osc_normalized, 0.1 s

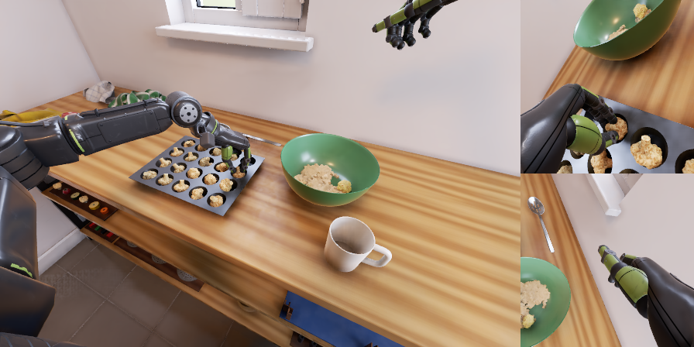R 622 -137 334, 0 -1 -100, 87 49 -1, 0, tips 64 96 80, 23 81 105, 5 84 111, -13 78 105, -32 69 91. L 535 206 40, 0 0 -100, -67 74 0, 8, tips 15 -35 125, 24 -58 126, 7 -58 125, -10 -43 56, -22 -42 51. Base. Head 15 42. Camera 104 22 439, 72 19 -67, 26 -97 0

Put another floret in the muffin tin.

[0.000, 0.000, 0.000, 0.000, 0.000, 0.000, 1.00, 0.000, 0.000, 0.000, 0.000, 0.000, 0.000, 0.000, 0.000, 0.000, 0.000, 0.000, 0.000, 0.000, 0.000, 0.000, 0.000, -0.001, 0.003, 0.000, 0.000, 0.000, 0.72, -0.001, 0.013, 0.001, -0.001, -0.017, 0.001, 0.000, -0.017, 0.001, 0.000, 0.000, 0.000, 0.000, 0.000, 0.000, 0.000, 0.000, 0.000, 0.000, 0.000]
